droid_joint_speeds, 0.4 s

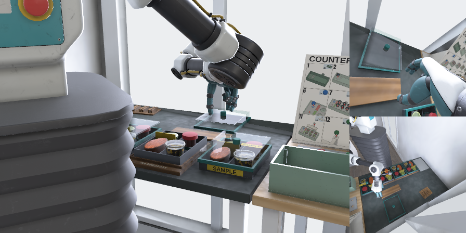R joints -7 52 92 15 -78 85, 357 -607 102, 0 1 -100, 22 -98 -1, 66, tips 15 6 125, 24 88 126, 6 88 126, -10 41 66, -21 39 60. Torso joints 392. Base. Camera -701 4 439, 88 -37 -28, -39 -92 -2

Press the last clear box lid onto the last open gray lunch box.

[0.69, -0.09, -0.98, 0.03, 0.44, -0.69, 0.31, 0.000, 0.000, 0.000, 0.000, 0.000, 0.000, 0.000, 0.000, 0.000, 0.000, 0.000, 0.000, 0.000, 0.000, 0.000, 0.000, 0.000, 0.000, 0.000]
